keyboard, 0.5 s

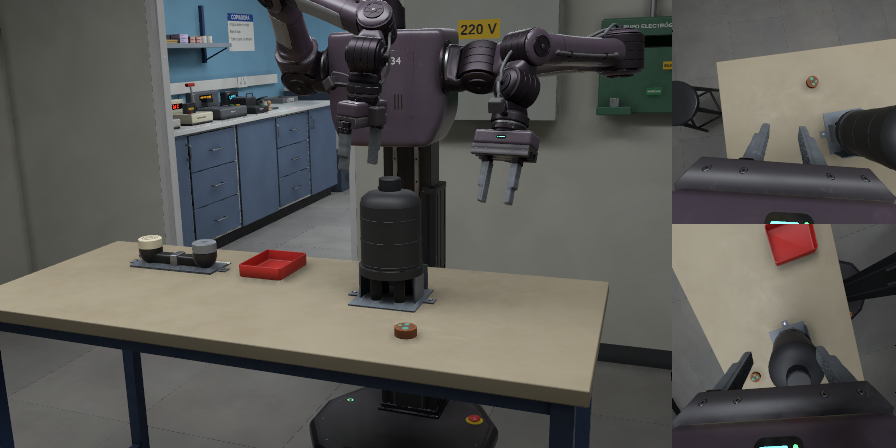R 38 217 1462, -9 99 6, 59 0 80, 90. L 281 269 1316, -24 91 -33, -80 0 59, 40. Base. Camera 501, -1 23 97, 100 3 0

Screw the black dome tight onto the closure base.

R> a91 r7 w25 i3 q33 j9
